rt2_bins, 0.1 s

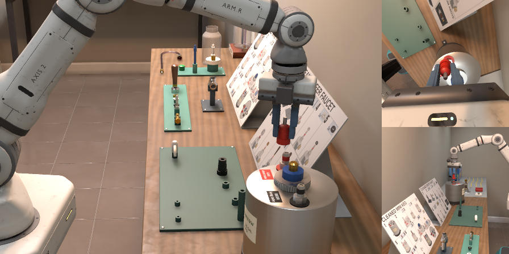R 641 146 1071, 0 0 -100, 98 -20 0, 23. Camera 546 -947 1556, -8 91 -40, 100 10 1

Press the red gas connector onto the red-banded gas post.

0 129 126 126 128 128 128 254
